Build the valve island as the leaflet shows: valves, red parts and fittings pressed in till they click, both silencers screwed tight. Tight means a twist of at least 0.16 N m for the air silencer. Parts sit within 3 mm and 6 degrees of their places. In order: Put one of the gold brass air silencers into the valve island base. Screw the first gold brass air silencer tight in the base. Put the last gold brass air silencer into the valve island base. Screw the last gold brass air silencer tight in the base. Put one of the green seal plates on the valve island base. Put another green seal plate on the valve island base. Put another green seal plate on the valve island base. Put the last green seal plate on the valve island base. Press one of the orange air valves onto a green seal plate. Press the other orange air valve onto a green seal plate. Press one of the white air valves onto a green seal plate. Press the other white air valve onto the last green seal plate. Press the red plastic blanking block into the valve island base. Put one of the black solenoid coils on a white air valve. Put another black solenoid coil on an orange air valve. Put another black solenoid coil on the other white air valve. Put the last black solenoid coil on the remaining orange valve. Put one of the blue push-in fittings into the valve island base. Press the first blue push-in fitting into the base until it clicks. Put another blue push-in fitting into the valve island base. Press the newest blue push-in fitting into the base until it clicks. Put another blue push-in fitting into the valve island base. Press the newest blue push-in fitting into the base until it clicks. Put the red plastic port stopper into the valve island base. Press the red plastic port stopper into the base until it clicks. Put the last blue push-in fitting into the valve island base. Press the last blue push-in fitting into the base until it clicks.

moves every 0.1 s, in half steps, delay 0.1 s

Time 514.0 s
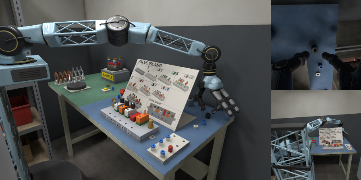C520 R599599445508599489557486419036t500469675i530625657m500528678r470625657e483506473

R498528500
hold
Rt500500501
hold
Rm500498500
Rt500504500m500495500
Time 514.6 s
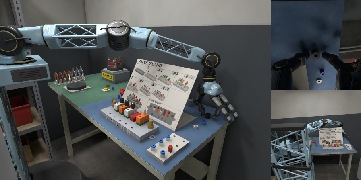C520 R599603446508599489557486419035t500470676i530625657m500528678r470625657e483508472

R500504500t500505500m500495500
Rm500495500
Rt500505500m500495500
Rt500505500m500495500
Rt500505500m500495500
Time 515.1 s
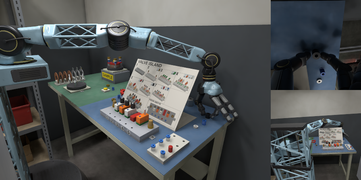C520 R599603446508599489557487419025t500473676i530625657m500522678r470625657e483508472

Rt500505500m500494500
Rt500502499m500496498
Rt500507497i500495504m500489495r500495504
R502496498t500512496i500493506m500482492r500493506
R500468498t500514495i500493506m500481492r500493506
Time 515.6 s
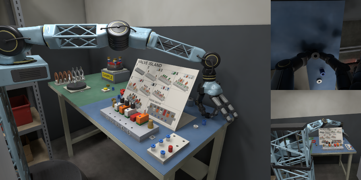C520 R599603446508599489557487419018t500476676i530621660m500517677r470621660e483508472

R500434498i500492506r500492506
R496400502i500492506r500492506
R492384501i500492506m500481492r500492506
R490372501i500492505r500492505
R486366502i500492505r500492505
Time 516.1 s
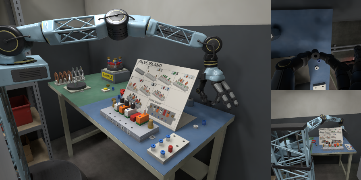C520 R598579446509599489557486419017t500477675i530609669m500517677r470609669e481490476

R482366500i500492505r500493504e480422517
R476368501i500492505r500493504
R470370502
R464370501i500497501r500495502
R454372500
